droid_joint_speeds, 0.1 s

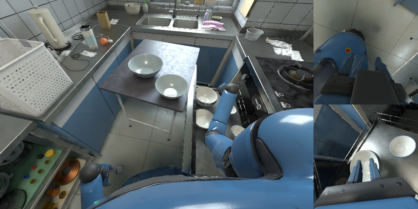R joints 44 26 87 3 -68 -148, 561 -659 241, 54 -45 -71, -84 -36 -40, 23. L joints 3 -34 139 0 -104 73, 230 222 127, 2 0 -100, 97 -26 2, 60. Torso joints 375. Base. Head -15 53. Camera 102 -19 878, 58 -16 -80, -26 -97 0

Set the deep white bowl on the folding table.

[0.07, -0.13, -0.47, 0.07, 0.59, -0.11, 0.75, 0.00, 0.00, 0.00, 0.00, 0.00, 0.00, 0.36, 0.000, 0.000, 0.000, 0.00, 0.00, 0.00]
